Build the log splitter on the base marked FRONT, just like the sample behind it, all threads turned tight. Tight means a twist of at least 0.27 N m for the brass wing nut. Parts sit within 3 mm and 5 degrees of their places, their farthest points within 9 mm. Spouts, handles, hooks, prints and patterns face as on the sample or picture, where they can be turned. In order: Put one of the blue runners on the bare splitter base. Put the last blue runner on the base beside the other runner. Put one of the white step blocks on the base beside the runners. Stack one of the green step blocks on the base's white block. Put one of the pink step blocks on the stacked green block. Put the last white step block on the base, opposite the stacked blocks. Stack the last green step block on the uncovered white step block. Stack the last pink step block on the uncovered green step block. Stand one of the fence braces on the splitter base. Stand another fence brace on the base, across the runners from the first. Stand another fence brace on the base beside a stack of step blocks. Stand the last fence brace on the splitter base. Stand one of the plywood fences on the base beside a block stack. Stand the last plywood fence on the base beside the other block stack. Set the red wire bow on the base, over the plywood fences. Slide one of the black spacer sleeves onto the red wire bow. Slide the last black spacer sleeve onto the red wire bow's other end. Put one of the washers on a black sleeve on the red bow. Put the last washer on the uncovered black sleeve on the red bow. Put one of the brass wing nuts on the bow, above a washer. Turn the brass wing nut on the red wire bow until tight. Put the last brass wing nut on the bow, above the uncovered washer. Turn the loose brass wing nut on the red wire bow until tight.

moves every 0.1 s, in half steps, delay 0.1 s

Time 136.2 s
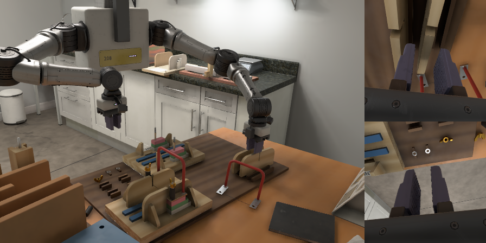C522 R438616522500600501424501435018e357555504 L577647546499600500558500419028e554573619

R445494421
R461506442
R478516465
R491514486
hold
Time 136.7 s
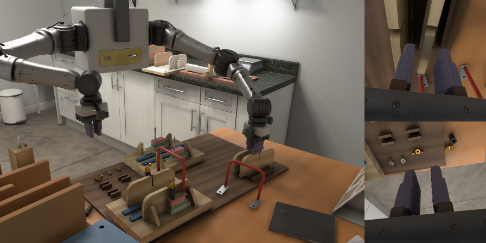C522 R427617506500600501424500435018e347554507 L577647546499600500558500419028e554573619

hold
R500500500
L500502500
L500510500
L501522499
L501530499
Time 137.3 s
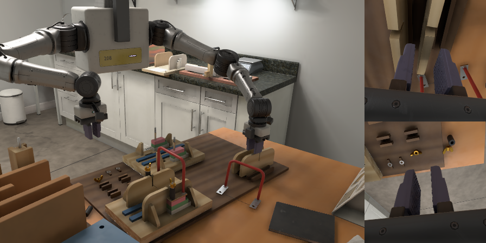C522 R427617506500600500424500435018e347554507 L578648546499600500558500418028e553574618

L501530499
L500526500
L501522501
L500514500
hold
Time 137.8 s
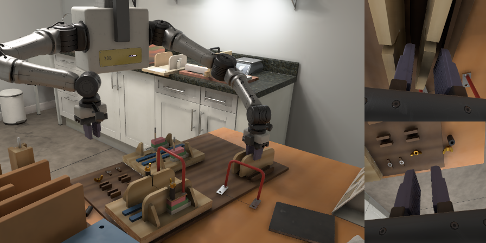C522 R427617506500600500424500435018e347554507 L578655546499600500558501419028e551578616

hold
L501500501499500499472
hold
hold
hold
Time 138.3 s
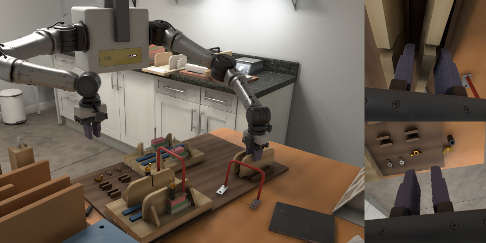C522 R427617506500600500424500435018e347554507 L578655546500600499558499419021e551578616

hold
hold
hold
hold
L500478500
L500454500e522468509
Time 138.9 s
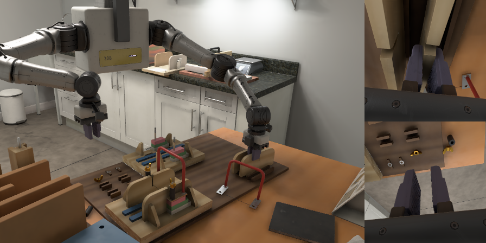C522 R427617506500600500424500435018e347554507 L578655546500600500558500419011e552577617

L501424499
L499404499
L487394502
L473396505500498500500
L449408507e525444529
